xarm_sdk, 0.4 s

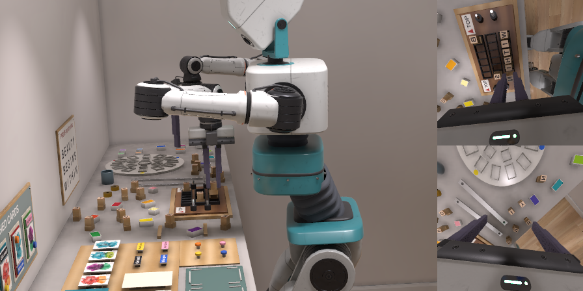R 360 -381 944, 0 0 -100, -74 -67 0, 128. L 255 -13 897, 0 0 -100, -99 -15 0, 17. Base. Camera 24 1797 1422, 11 -97 -22, -99 -11 -4
right.set_servo_cartesian([360.5, -380.8, 943.7, 180.0, -0.1, -48.0])
right.set_gripper_position(850)
left.set_servo_cartesian([255.1, -13.2, 897.4, 179.9, 0.3, -81.6])
left.set_gripper_position(116)
base.move(0.0, 0.0, 0.0)

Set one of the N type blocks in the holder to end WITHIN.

right.set_servo_cartesian([360.2, -380.6, 943.7, 180.0, -0.1, -47.9])
left.set_servo_cartesian([255.5, -13.6, 871.8, 180.0, 0.2, -81.5])
left.set_gripper_position(77)
